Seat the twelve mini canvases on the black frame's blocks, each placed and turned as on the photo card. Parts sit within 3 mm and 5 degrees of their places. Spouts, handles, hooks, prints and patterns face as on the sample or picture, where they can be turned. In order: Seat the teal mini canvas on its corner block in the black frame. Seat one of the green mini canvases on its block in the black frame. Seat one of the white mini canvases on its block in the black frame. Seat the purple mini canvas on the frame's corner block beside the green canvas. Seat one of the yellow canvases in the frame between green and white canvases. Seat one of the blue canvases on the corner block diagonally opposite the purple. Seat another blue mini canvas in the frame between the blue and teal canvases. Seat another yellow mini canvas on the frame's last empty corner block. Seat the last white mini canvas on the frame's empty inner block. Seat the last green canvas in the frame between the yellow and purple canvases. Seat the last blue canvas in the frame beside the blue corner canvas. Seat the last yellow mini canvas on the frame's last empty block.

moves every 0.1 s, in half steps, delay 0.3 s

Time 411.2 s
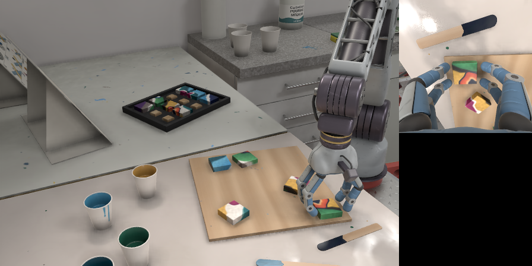C528 R563644428500600500402500483057t518464647i518537646m482536647r482464647e602533500

hold
Rt500504500i500497500m500496500r500503500
Rt500505500i500495500m500495500r500505500
Rt500505500m500495500r500505500
Rt500505500i500495500m500495500r500505500
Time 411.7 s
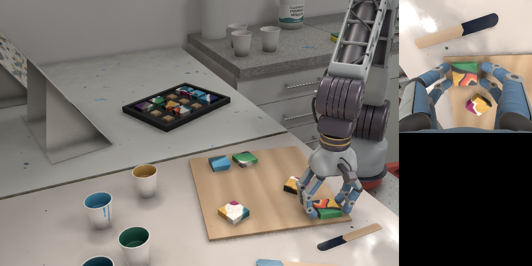C528 R563644428500600500402500483057t518464647i518537646m482536647r482464647e602533499

Rt500505500i500495500m500495500r500505500
Rt500501500i500499500m500498500r500501500
Rt500504499i500494499m500493499r500506499
Ri500493498m500492498r500507498
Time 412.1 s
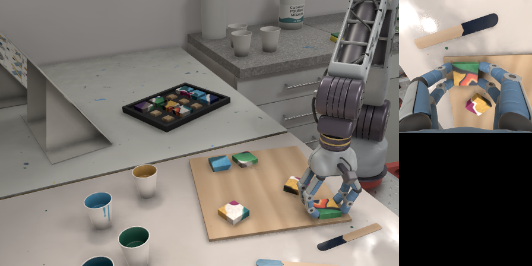C528 R563644428500600500402500483046t518470647i518532647m482531647r482469647e602533499

R500490500t500505499i500493499
R500472500i500494499
R488454516500502500500m500494499
R465444543500508500500
R442450570500516500500
R425472592500522500500
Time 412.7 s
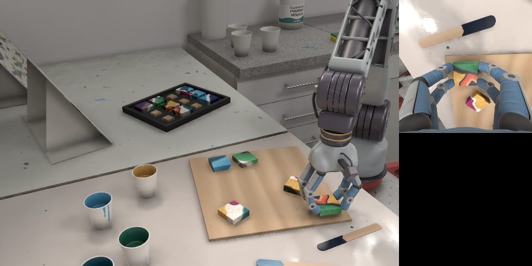C528 R563639429500600500401500483044t518470647i518530646m482530647r482470646e603533502

R417492602500524500500
R415500605502524500500
R415502605502524500500
R413500605502524502500
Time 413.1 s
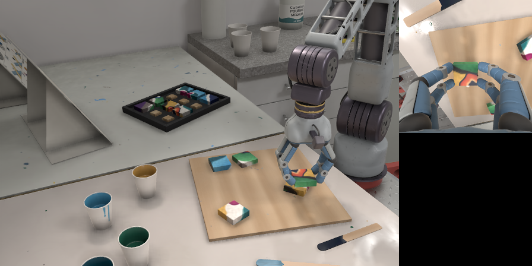C528 R548632446500600499400500497044t518471647i518530646m482530647r482470646e605531511

R413500605502524502500
R413502605502522502500
R413502605502522500500
R415502605502524500500
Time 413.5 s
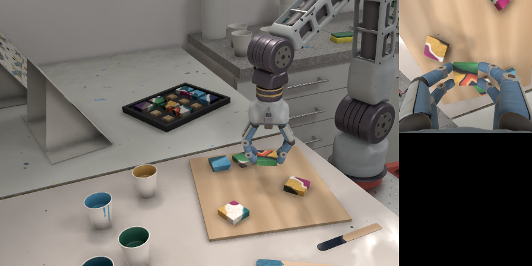C528 R531632468501600499401501514044t518471647i518530646m482530647r482470646e604531514

R413502605502524502500
R413502607502524502500
R413502607502524500500
R415502605502524500500
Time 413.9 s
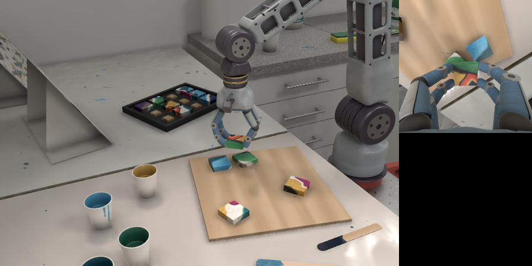C528 R513632489501600499405501531044t518471647i518530646m482530647r482470646e596532514

R413502605502524502500
R413502605502524502500
R413502605502524500500
R415500603502524500500
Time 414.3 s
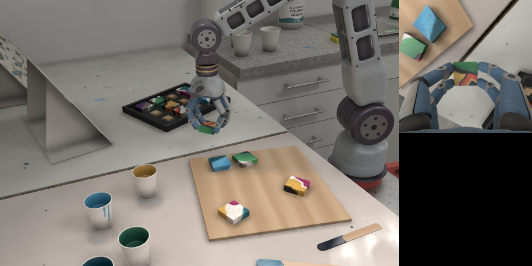C528 R495632511501600499412501547044t518471647i518530646m482530647r482470646e583535517

R415502603502524500500
R417506604502522502500
R425516590502520502500
R444526570502516502500
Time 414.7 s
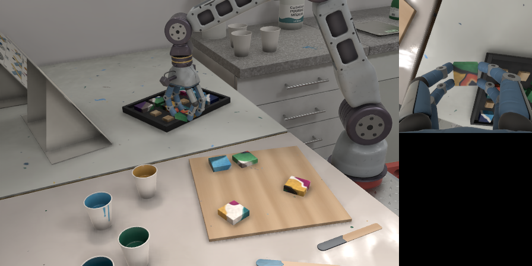C528 R477632533501600499421501561044t518471647i518530646m482530647r482470646e566541524

R463530543502510500500
R483524522
R496514504
R500504500500500502500
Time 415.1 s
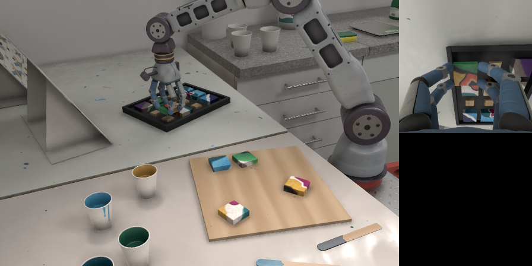C528 R465637548501600500429501570044t518471647i518530646m482530647r482470646e554549531

hold
hold
hold
hold
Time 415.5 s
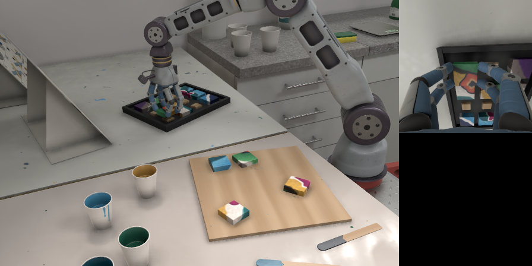C528 R464639549500600500429500570044t518471647i518530646m482530647r482470646e553550531

R504506498500498500500
R506514498500496500500
R506518498
R502516500
R500514500
R500514500
